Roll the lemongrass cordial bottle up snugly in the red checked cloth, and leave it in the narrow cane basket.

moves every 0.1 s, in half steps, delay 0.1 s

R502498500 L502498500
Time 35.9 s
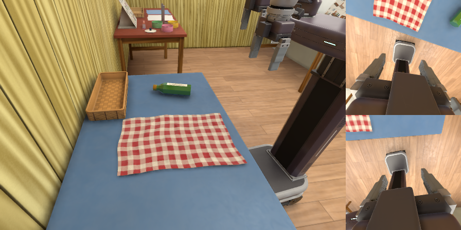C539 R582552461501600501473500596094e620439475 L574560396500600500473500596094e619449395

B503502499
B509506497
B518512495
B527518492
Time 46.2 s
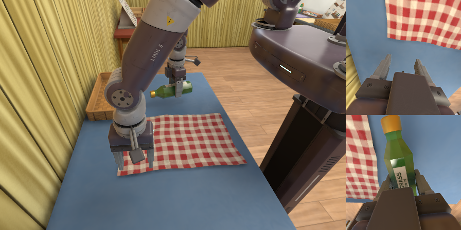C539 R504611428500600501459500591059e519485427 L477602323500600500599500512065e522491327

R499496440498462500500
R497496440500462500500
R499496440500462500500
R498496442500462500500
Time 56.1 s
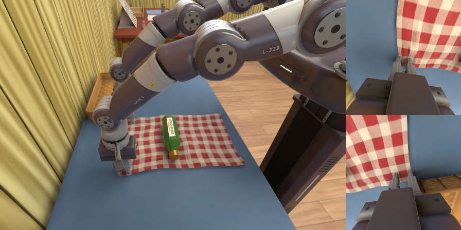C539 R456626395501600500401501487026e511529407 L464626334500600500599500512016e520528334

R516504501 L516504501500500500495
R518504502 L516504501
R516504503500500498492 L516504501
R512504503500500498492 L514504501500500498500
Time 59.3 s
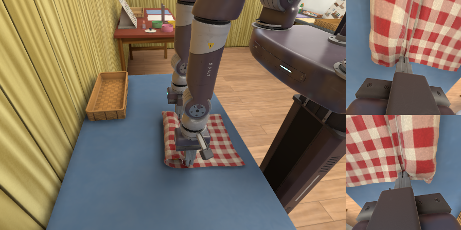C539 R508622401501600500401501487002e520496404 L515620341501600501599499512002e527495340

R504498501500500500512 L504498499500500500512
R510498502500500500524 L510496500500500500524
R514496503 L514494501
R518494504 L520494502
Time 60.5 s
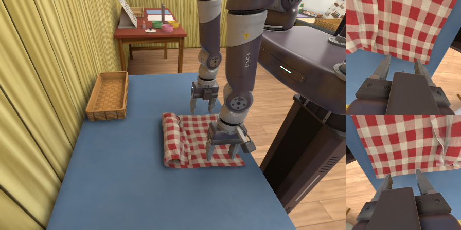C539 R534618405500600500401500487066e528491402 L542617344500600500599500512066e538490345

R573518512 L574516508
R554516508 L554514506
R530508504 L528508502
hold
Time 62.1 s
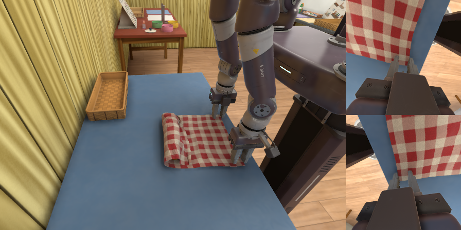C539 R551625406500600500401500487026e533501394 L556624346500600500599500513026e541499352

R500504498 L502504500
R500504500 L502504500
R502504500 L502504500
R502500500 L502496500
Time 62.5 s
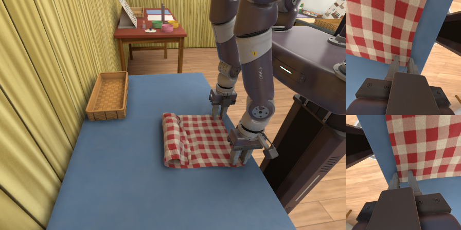C539 R551626405500600500401500487026e533502394 L556625346500600500599500513026e541500352

hold
hold
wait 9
L500500500
R500502500500500500490 L500502500500500500491
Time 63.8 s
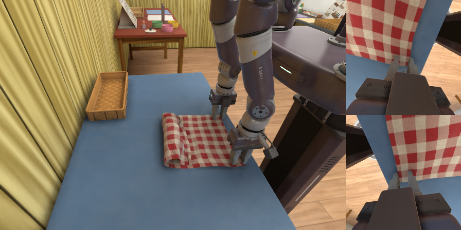C539 R551626405500600500401500487026e533502394 L556625346500600500599500513026e541500352

R498502500 L498502500
R494502499500500500490 L494500499500500500492
R490502500 L490498498
R488502499 L490498500500500500491
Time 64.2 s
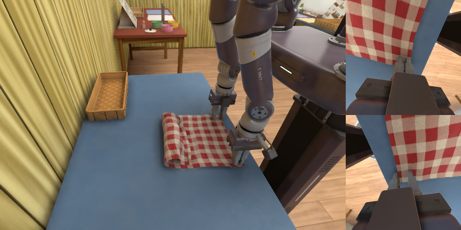C539 R550626405500600500401501487026e533502394 L555625346500600500599500513009e540500351

R488502497500500502492 L490498500
R490502498500500502492 L492500500
R494502499500500502493 L496500499
hold
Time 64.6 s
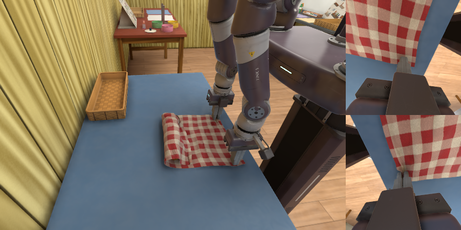C539 R548626405500600500401500487006e532501395 L553625346500600500599500513000e540500350

R498502500500500500500
R498502500500500500495
hold
hold
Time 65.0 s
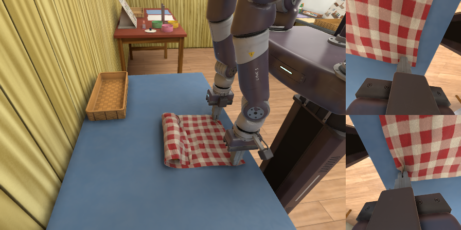C539 R548626405500600501401500487002e532501395 L553625346500600500599500513000e540500350

hold
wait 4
L504486501500500502514
L506476501500500502540
L510476502500500500540
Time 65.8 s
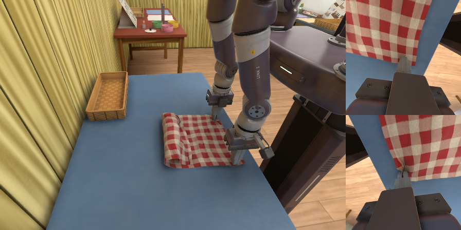C539 R547626405500600500401500487002e532501395 L553623346499600500599501513013e540499350

R502502500 L512480503500500500536
L510488502
hold
hold
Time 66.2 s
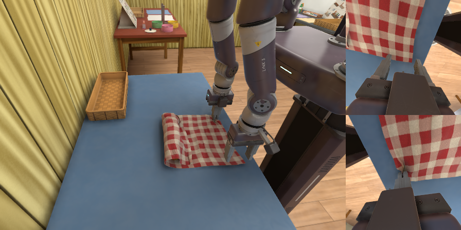C539 R548626405500600500401500487002e532501395 L555620346499600500599501513064e542495351

hold
hold
hold
hold
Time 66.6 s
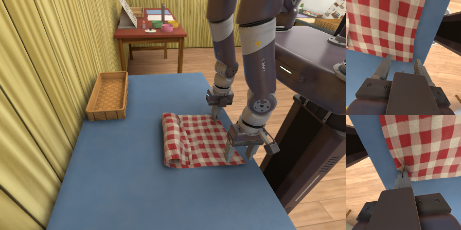C539 R548626405500600500401500487002e532501395 L555620346499600500599501513064e542495351

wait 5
L502500500500500500462
L502504500500500502500
L503506503
L503508503500500502500
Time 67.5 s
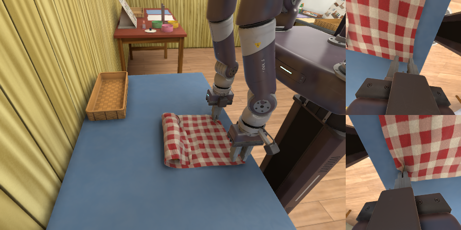C539 R548626405500600500401500487002e532501395 L555621346499600500599501513026e542495351

L503508503
L503506503
L505506503
L505508503
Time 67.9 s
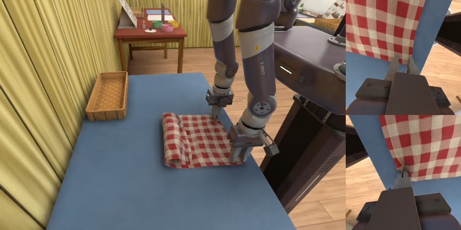C539 R548626405500600500401500487002e532501395 L555623347498600499599502513026e542497353

L503508503
L503506503
L503506503
L503506503
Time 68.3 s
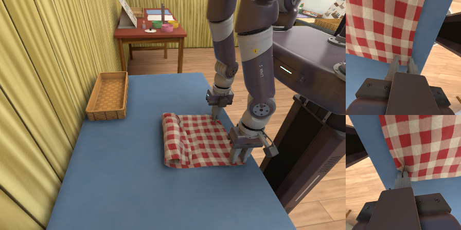C539 R548626405500600500401500487002e532501395 L556625347498600499599502513026e542499354

L502506500
L500504500
L500504500
R502498500 L502500500
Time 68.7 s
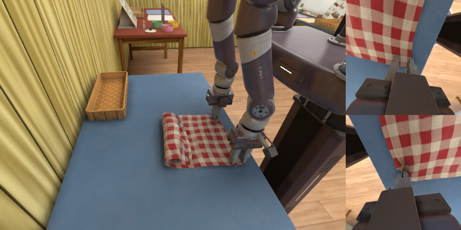C539 R548626405500600500401500487002e532501395 L556626347498600499599502513026e542501354

hold
hold
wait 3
L502502500
L500502500500500500490
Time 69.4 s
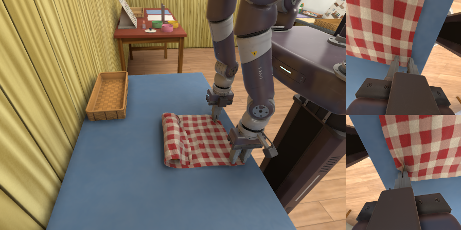C539 R548626405500600500401500487002e532501395 L556626347498600499599502513026e542501354

L496502499
L492502498502500502493
L490502498
L490502500500500500495
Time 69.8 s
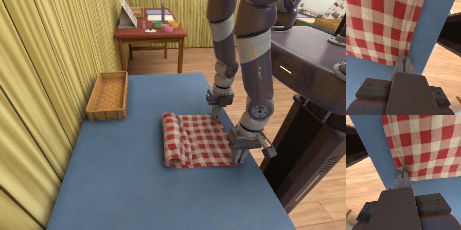C539 R548626405500600500401500487002e532501395 L555626347498600500599502513008e541501353

L490502500
L490502498
hold
hold
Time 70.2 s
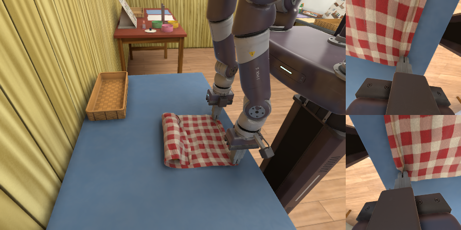C539 R548626405500600500401500487002e532501395 L553626347499600500599501513001e541500352

hold
hold
Le493506503
Le477510511
Le462516516
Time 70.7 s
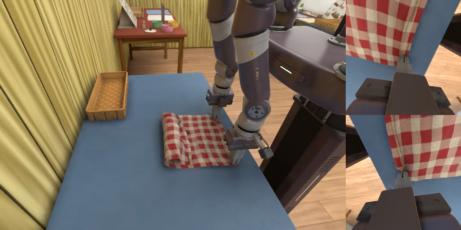C539 R548625405500600500401500487002e532501395 L553626347498600500599502513001e540500352

Le455518519
Le455518519
Le457518517
Le457518517
L500504500
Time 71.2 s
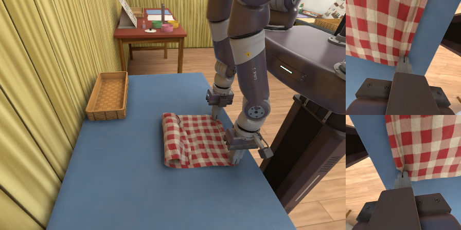C539 R548625405500600500401500487002e532501395 L553626347498600500599502513001e538501353

Le455520519
Le455520519
Le455520519
R498492500 L498496500
R488472497 L490474498
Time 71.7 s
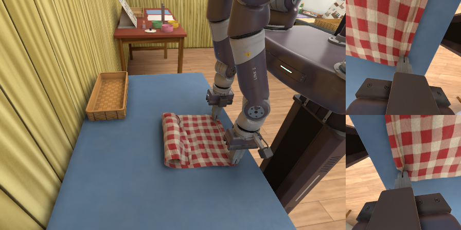C539 R548626405500600500401500487002e532501395 L553626347498600500599502513001e538501353

R478448497 L480450498
R470422498 L468422497
R462408496 L462406496
R456404495 L454402494
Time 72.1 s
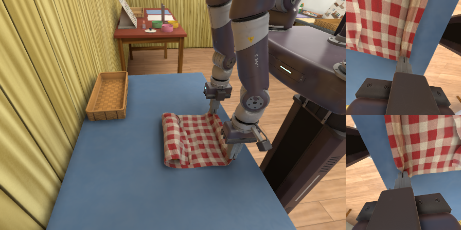C539 R543615404500600500401500487002e532489398 L548616347498600500599502513001e538490350

R454408494 L452406494
R452420494 L450418495
R453430492 L452430496
R459446493 L460444495
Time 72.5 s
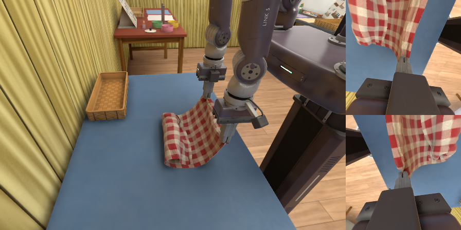C539 R533596403500600500401500487002e537469404 L538597345498600500599502513001e544470345

R472464496 L472464496
R478476497 L478476497
R482482498 L482480498
R480480498 L484482501500500500500
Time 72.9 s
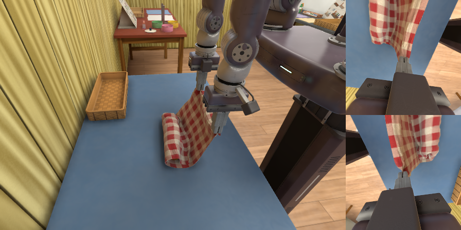C539 R526588402500600500401500487002e538462406 L531588344498600500599502513001e543462343

R482478498 L484482501
R485480495498500500500 L480480496498500502500
R483482494 L478478495
R460472495500500500500 L458470495
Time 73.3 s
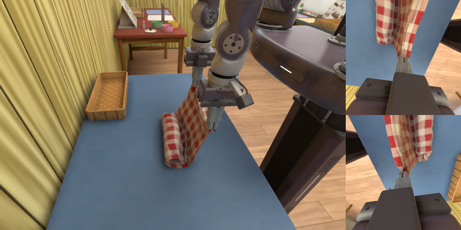C539 R522584401500600500401500487002e539459408 L527584344498600500599502512001e544459342

R432458493502500500500 L430458491
R408462490 L408464488
R398480488 L398482488
R399502486 L396502488
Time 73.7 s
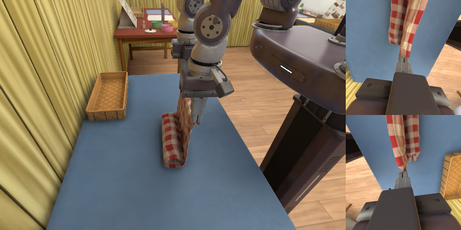C539 R508577400500600500401500487002e538457409 L513577342498600499599502513001e543456339

R401516487 L396516488
R404532488 L402532489
R410546489 L410548491
R421562489 L420564491
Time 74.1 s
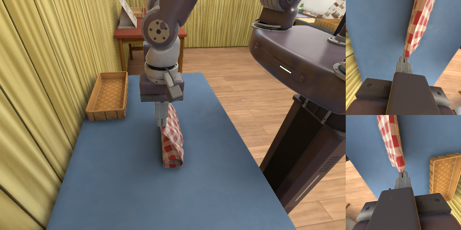C539 R486580397501600501401501487002e526467408 L491580339499600499599501513001e533467337

R431574489 L428576491
R444586492 L442586494
R457594493 L456594495
R476602497 L474602496
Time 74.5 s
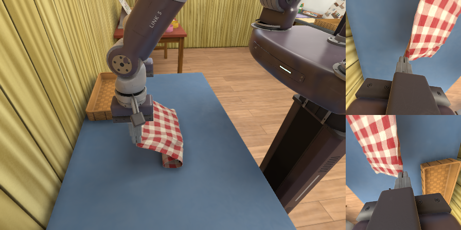C539 R471596395501600501401501487002e516486407 L475596337499600499599501513001e523487336

R494604499 L490604500
R506588499 L504590501
R512566501 L512570503
R512540501 L512540503
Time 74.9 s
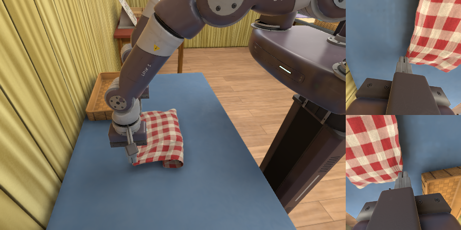C539 R467616395501600501401501487002e511506406 L471617337499600499599501513001e519507336

hold
L502500500
Re502504500 Le490496498
hold
